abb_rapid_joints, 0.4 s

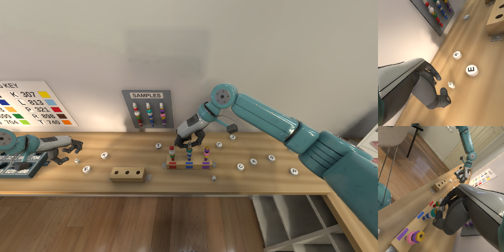R joints 68 20 -64 86 88 -75 -43, 456 0 123, 0 0 -100, -17 99 0, 2, tips 18 34 106, 19 58 108, 7 45 63. L joints 45 76 -59 80 107 -40 -43, 474 477 31, 0 0 -100, -86 51 0, 14, tips 17 -27 107, 17 -67 108, 6 -44 74. Torso joints 350. Base. Head 0 45. Camera 135 0 548, 71 0 -71, 0 -100 0
T_ROB_R: MoveAbsJ [68.2,19.8,-63.7,86.5,87.5,-75.2,-42.7], vmax, fine, tool0;
T_ROB_R: g_MoveTo 2.4;
T_ROB_R: Set_thumb [18.2,33.8,106.0];
T_ROB_R: Set_index [18.7,57.6,108.1];
T_ROB_R: Set_middle [6.7,44.8,62.6];
T_ROB_L: MoveAbsJ [45.5,75.6,-59.0,80.2,107.4,-39.8,-43.1], vmax, fine, tool0;
T_ROB_L: g_MoveTo 13.8;
T_ROB_L: Set_thumb [16.9,-26.5,106.5];
T_ROB_L: Set_index [17.3,-67.0,108.2];
T_ROB_L: Set_middle [6.3,-43.7,74.2];
Set_torso [349.7];
Set_base [0.0,0.0,0.0];
Set_head [0.0,45.0];

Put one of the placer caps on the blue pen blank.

T_ROB_R: MoveAbsJ [66.2,24.0,-64.6,97.0,74.2,-69.2,-16.2], vmax, fine, tool0;
T_ROB_R: g_MoveTo 0.0;
T_ROB_R: Set_thumb [18.3,36.7,103.7];
T_ROB_R: Set_index [19.7,51.8,105.2];
T_ROB_R: Set_middle [6.7,44.9,62.5];
T_ROB_L: MoveAbsJ [43.4,74.5,-59.5,80.0,107.1,-37.1,-43.5], vmax, fine, tool0;
T_ROB_L: g_MoveTo 12.8;
T_ROB_L: Set_thumb [16.9,-27.5,106.5];
T_ROB_L: Set_index [17.3,-66.0,107.2];
T_ROB_L: Set_middle [6.3,-43.8,74.4];
Set_base [-0.1,0.0,0.0];
